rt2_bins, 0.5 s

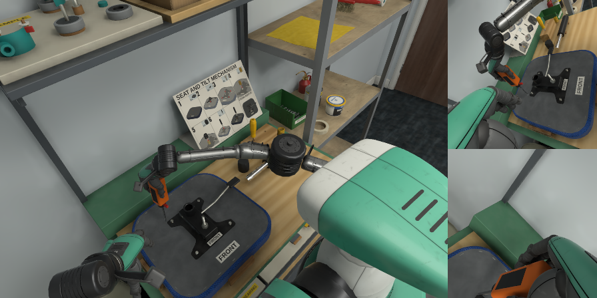R 618 158 278, -2 -2 -100, 98 17 -2, 35, tips 17 18 124, 23 68 126, 4 68 125, -12 68 122, -28 86 110. L 343 339 418, 1 0 -100, -70 71 -1, 96, tips 15 12 123, 21 -106 124, 4 -106 125, -13 -107 122, -28 -104 102. Base. Camera -8 368 1027, 55 -46 -69, -69 -72 -8

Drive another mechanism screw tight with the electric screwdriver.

0 128 128 127 128 129 128 202 128 128 128 128 128 128 128 128 128 129 127 128 128 128 128 128 128 128 128 128 128 0 128 128 128 128 128 128 128 128 128 128 128 128 128 128 128 128 128 128
